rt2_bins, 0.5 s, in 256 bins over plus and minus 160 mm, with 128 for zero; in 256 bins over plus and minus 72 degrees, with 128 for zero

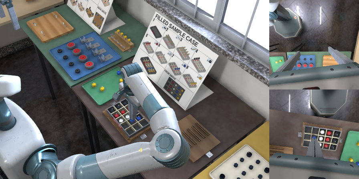R 486 -205 65, 0 0 -100, 14 99 0, 2. L 353 505 276, 0 0 -100, 0 100 0, 128. Base. Camera -54 -776 1093, 47 49 -74, 71 -70 -1

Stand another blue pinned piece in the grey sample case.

0 128 128 110 128 128 128 255 128 128 128 128 128 128 0 128 128 128
